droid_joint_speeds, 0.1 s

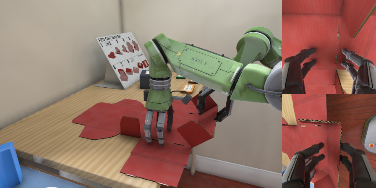R joints -33 -40 62 92 129 114 -8, 423 -44 49, 43 0 -90, -90 -1 -43, 29, tips 18 -20 146, 18 26 148, -18 25 148, -18 -20 146. L joints -13 6 51 47 48 -132 -28, 552 86 18, 1 0 -100, -1 100 0, 70, tips 18 43 147, 18 -43 146, -18 -44 147, -18 43 147. Torso joints 646. Base. Camera 378 621 357, 37 -86 -35, -92 -39 -3

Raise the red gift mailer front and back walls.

[0.40, 0.67, 0.51, -1.18, -0.18, 1.04, -0.95, 0.90, 0.000, 0.000, 0.000, 0.000, -0.010, -0.005, 0.000, -0.019, -0.013, 0.000, 0.000, 0.000, 0.00, 0.00, 0.00, 0.00, 0.00, 0.00, 0.00, 0.41, 0.000, 0.000, 0.000, 0.000, 0.000, 0.000, 0.000, 0.000, 0.000, 0.000, 0.000, 0.000, 0.000, 0.000, 0.000, 0.00]
